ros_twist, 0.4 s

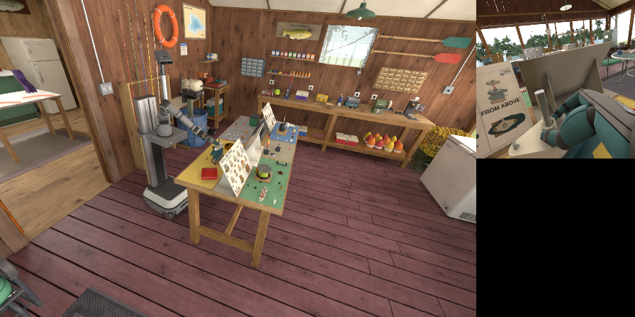R 629 81 176, 46 68 -57, 83 -56 0, 9, tips 13 23 104, 13 54 105, 5 37 56. Base. Camera 1502 -1218 998, -39 76 -52, 86 50 8

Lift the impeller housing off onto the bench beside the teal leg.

twist: {linear: {x: -0.001, y: 0.002, z: 0.031}, angular: {x: 0.00, y: 0.00, z: 0.00}}
gripper: {position: 0.000}
thumb: {thumb_x: 0.000, thumb_y: 0.000, thumb_z: 0.000}
index: {index_x: 0.000, index_y: 0.000, index_z: 0.000}
middle: {middle_x: 0.000, middle_y: 0.000, middle_z: -0.004}
cmd_vel: {linear: {x: 0.000, y: 0.000}, angular: {z: 0.000}}
